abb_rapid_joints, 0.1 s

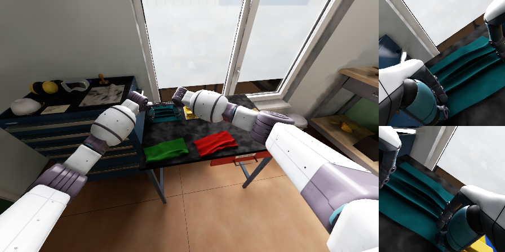R joints 89 24 -75 73 37 -64 54, 917 -51 827, 0 0 -100, 100 0 0, 6, tips 22 46 152, 30 71 154, 6 73 154. L joints 74 24 -47 75 28 -69 35, 919 135 827, 0 0 -100, -100 1 0, 10, tips 21 -43 153, 30 -73 155, 5 -73 155. Torso joints 465. Base. Head -10 45. Camera 204 -14 1427, 70 -12 -71, -17 -99 0
T_ROB_R: MoveAbsJ [89.2,23.8,-74.6,73.5,37.3,-63.6,54.4], vmax, fine, tool0;
T_ROB_R: g_MoveTo 5.9;
T_ROB_R: Set_thumb [21.7,45.6,151.7];
T_ROB_R: Set_index [29.9,70.9,153.7];
T_ROB_R: Set_middle [5.8,72.9,153.8];
T_ROB_L: MoveAbsJ [74.5,23.6,-47.1,75.4,27.7,-69.1,35.4], vmax, fine, tool0;
T_ROB_L: g_MoveTo 9.7;
T_ROB_L: Set_thumb [21.4,-43.1,153.3];
T_ROB_L: Set_index [29.6,-73.1,154.9];
T_ROB_L: Set_middle [5.5,-73.2,154.7];
Set_torso [465.0];
Set_base [0.0,0.0,0.0];
Set_head [-9.9,45.1];

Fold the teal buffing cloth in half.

T_ROB_R: MoveAbsJ [89.0,23.7,-74.6,73.3,37.2,-63.4,54.4], vmax, fine, tool0;
T_ROB_R: g_MoveTo 9.3;
T_ROB_R: Set_thumb [21.8,42.8,153.6];
T_ROB_R: Set_index [29.9,73.2,155.2];
T_ROB_R: Set_middle [5.8,73.4,154.8];
T_ROB_L: MoveAbsJ [74.2,23.6,-47.1,75.3,27.6,-68.9,35.4], vmax, fine, tool0;
T_ROB_L: g_MoveTo 10.1;
T_ROB_L: Set_thumb [21.2,-42.1,153.5];
T_ROB_L: Set_index [29.6,-72.9,154.8];
T_ROB_L: Set_middle [5.5,-73.5,154.7];
Set_base [0.1,-0.1,0.0];
Set_head [-9.8,45.0];
